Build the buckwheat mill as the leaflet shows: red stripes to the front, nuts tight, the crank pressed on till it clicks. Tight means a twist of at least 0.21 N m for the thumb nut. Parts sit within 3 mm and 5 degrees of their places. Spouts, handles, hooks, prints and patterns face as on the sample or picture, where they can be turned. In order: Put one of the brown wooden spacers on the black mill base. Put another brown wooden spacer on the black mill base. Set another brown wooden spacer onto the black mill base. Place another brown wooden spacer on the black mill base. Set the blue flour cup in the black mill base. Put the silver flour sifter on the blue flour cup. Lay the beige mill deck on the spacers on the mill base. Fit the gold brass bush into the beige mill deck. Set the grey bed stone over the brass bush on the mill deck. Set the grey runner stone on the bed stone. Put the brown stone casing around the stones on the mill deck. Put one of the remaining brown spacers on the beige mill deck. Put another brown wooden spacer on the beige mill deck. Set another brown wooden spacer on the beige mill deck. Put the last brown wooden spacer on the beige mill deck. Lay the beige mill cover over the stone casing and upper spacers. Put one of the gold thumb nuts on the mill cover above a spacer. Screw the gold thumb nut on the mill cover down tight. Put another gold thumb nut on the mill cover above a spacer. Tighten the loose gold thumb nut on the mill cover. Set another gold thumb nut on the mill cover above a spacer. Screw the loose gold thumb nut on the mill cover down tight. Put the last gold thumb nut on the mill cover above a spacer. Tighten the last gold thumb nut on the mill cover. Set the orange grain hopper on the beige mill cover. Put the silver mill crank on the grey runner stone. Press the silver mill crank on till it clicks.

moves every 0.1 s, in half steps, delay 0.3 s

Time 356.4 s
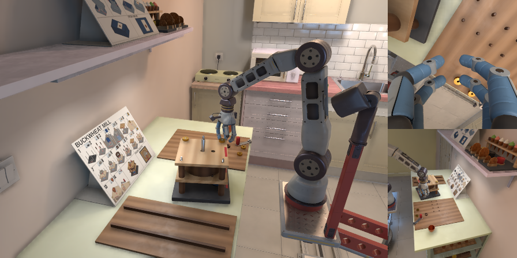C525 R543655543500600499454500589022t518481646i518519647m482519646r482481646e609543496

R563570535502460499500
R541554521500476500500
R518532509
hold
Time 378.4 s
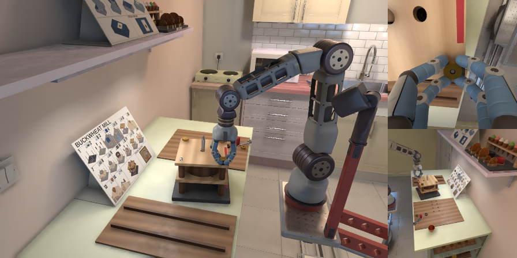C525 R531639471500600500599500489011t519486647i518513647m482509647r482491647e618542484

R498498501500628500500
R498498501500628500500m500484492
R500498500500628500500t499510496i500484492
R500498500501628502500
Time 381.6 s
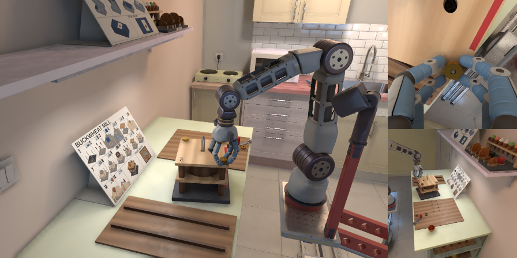C525 R531639471500600500593500537022t518482647i518519647m482518647r482481647e618542484

R500500500500374500500
R500500500500372500500
R500500500500372500500
R500500500500372500500
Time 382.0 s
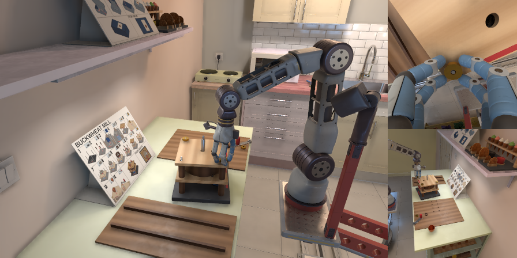C525 R531639472500600500542500591019t518483647i518518647m482518647r482482647e618542484

R500500500500372500500
R500500500500372500500
R500500500500374500500
R500500500500374500500
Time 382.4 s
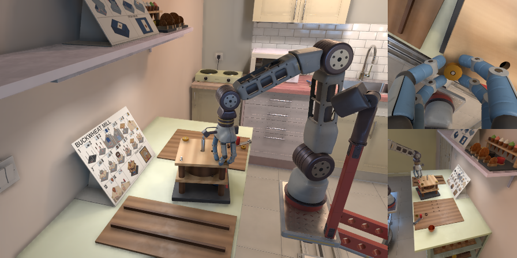C525 R531639471500600500455500589019t518483647i518518647m482518647r482482646e618542484

R500500500500372500500
R500500500500372500500
R500500500502372499500
R500500500502374499500
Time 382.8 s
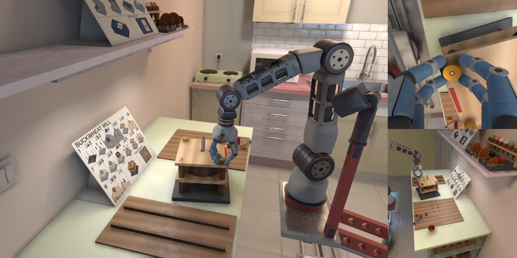C525 R531639471500600500402500521019t518483647i518518647m482518647r482482646e619542484

R500500500500374500500
R500500500500372500500
R500500500500372500500
R500500500500372500500
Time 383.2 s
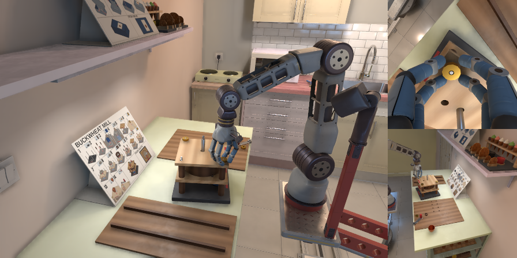C525 R531639471500600500423500436019t518483647i518518647m482518647r482482646e619542484

R500500500500372500500
R500500500502372499500
R500500500502374499500
R500500500500374500500t500502500i500498500m500498500r500501500
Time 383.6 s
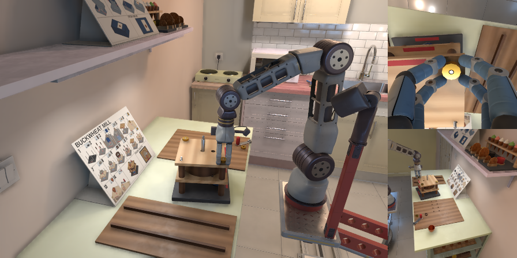C525 R531639471500600500502500400019t518483647i518518647m482518647r482482646e619542484

R500500500500372500500t500506500i500495500m500495500r500505500
R500500500500380500500i500495500m500495500
R500500500500422500500t500506500i500495500m500494500r500505500
Rt500499500i500495500m500495500r500505500
